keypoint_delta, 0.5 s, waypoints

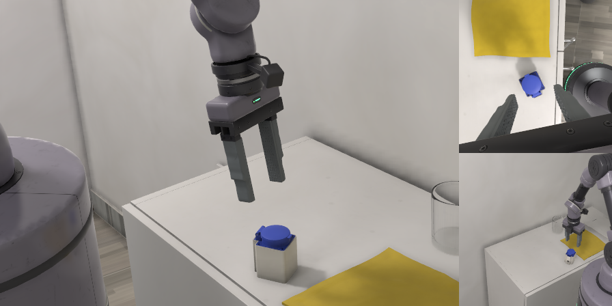R 12 523 993, 14 98 -11, -65 1 -76, 62. Camera 1420, -3 43 90, 100 7 0

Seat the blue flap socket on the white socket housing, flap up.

R493480501499501499499499499
